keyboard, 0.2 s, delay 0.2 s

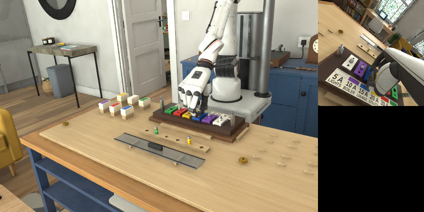R 127 461 1010, -3 100 -2, -62 -3 -79, 2, tips 22 49 154, 26 80 156, 9 64 89, -14 62 79, -31 59 72. Base. Camera 1358, -3 37 93, 100 7 0

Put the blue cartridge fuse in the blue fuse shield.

> a2 r12 w1 z13 thumb 2 -7 0 index 0 9 0 middle 0 -3 10 ring 0 -2 5 little -1 -2 4
